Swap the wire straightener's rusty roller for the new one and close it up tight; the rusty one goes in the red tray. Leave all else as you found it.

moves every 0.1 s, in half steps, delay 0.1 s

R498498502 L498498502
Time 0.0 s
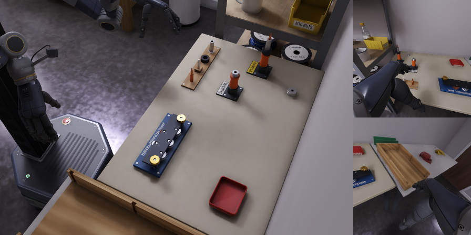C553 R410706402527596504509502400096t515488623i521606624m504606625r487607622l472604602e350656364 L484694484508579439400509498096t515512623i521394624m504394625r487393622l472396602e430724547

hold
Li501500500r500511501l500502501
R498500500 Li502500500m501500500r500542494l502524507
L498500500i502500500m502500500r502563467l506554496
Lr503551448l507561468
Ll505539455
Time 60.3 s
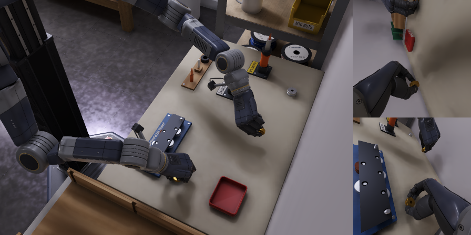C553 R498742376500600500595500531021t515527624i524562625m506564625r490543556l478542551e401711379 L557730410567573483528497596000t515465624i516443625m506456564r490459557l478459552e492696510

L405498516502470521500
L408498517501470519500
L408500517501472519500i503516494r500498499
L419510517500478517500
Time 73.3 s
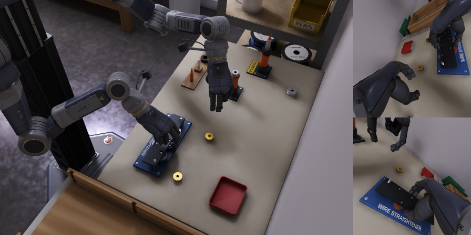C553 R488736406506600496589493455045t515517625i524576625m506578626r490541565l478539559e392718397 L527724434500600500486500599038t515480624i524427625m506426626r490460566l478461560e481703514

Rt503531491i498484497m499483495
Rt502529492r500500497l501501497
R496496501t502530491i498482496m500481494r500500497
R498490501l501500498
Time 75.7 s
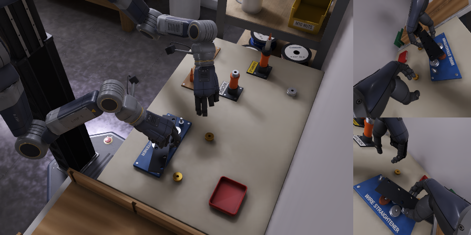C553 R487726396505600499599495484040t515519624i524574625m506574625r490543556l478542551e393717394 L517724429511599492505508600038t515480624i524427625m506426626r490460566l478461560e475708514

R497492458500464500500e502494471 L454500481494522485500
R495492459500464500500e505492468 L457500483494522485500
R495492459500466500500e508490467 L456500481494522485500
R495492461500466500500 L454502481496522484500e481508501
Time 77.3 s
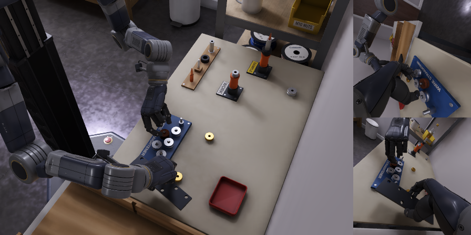C553 R485728365505600506567493574040t515519624i524574625m506574625r490543556l478542551e402705368 L486730414542585468560500580038t515480624i524427625m506426626r490460566l478461560e450717510

hold
hold
Rt504531491m500486496
hold
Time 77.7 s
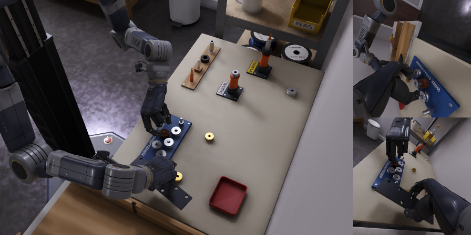C553 R485728365505600505567493574040t515519624i524574625m506574625r490543556l478542551e402705368 L487730414542585468560500580038t515480624i524427625m506426626r490460566l478461560e450717510

hold
hold
hold
L500510504t500499500m500502499e500500506
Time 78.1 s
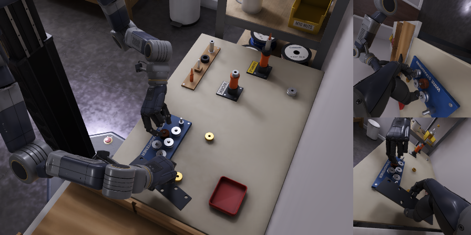C553 R485728365505600505567493574040t516519625i524574625m507574625r490543556l478542551e402705368 L487730414542585468560500580038t515480624i524427625m506426626r490460566l478461560e450717510

L500520504t500493500i500503500m500505499r500500499l501500499e492500507
L500528504t500498500i500501500m500502499r500499500l501500500e487500505
L499530503t500493499i500504500m500504499r500500498l500500499e490500508
L497528503t500502500i500500501m500499500r500500501l500500501e497498510
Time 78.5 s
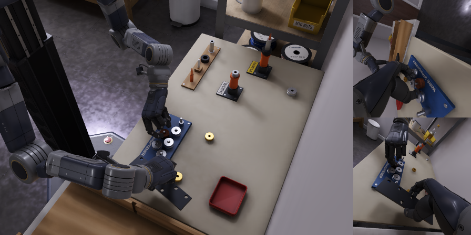C553 R485728365505600505567493574040t516519625i524574625m507574625r490543556l478542551e402705368 L487735414542585468560500580031t515476624i524429625m506430625r490460565l479461559e448717512

L497520503t500502501m500499501e499498509
L499510503i500499500m500498501r500500501
L499504503
L499504503
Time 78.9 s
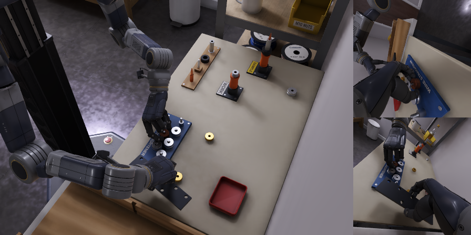C553 R485728365505600505567493574040t516519625i524574625m507574625r490543556l478542551e402705368 L487738414542585468560500580033t515478625i523429625m506430625r490460566l479461560e448717513

Lm500498501
Lt500495500i501504500m500503501
Lt500494500m500504500
Lt500494500i500505500m500505500
Lt500499500i500505500m500501500
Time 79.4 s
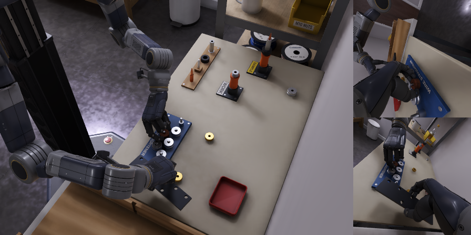C553 R485728365505600505567493574040t516519625i524574625m507574625r490543556l478542551e402705368 L487738414542585468560501580028t515475625i523431626m506433626r490460566l479461560e448717513

Li500506500
Li500506499
Lt500495499i500502499m500503499l500500499
Lt501488497i500504498m500505498r500500498l500500498
Lt501482495i500507498m500508497r500500497l501500497
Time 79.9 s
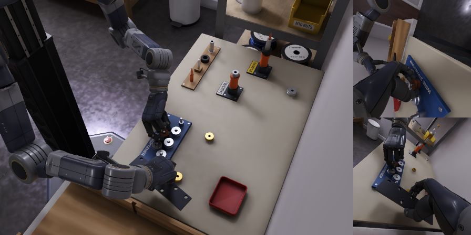C553 R485728365505600505567493574040t516519625i524574625m507574625r490543556l478542551e402705368 L487738414542585468560501580027t515475625i523433625m506433626r490460566l479461560e448717513

Lt502481495i499509498m500508497r500500497
L500502504r500500497l501499497
L499490503t501483495r500500497
L499476503m499509497r500500497l500500498
